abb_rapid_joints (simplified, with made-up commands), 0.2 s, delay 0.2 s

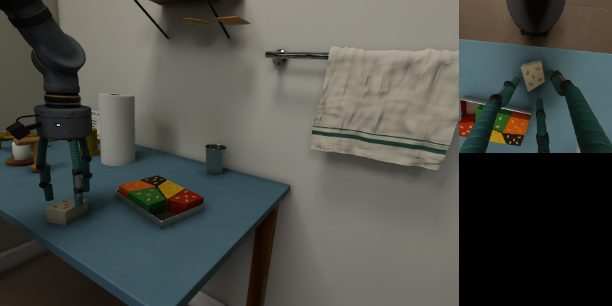R joints -2 -7 -2 145 -11 43 -50, 410 36 53, 0 0 -100, -74 67 0, 72. Torso joints 609. Camera 113 -524 324, 85 46 -26, 49 -87 8
MoveAbsJ [-2.1,-6.7,-1.8,144.8,-11.1,42.7,-49.9], v10, fine, tool0;
g_MoveTo 72.0;
Set_torso [609.4];

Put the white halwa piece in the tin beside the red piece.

MoveAbsJ [-2.2,-6.6,-0.8,145.6,-10.6,40.6,-49.4], v30, fine, tool0;
g_MoveTo 68.0;
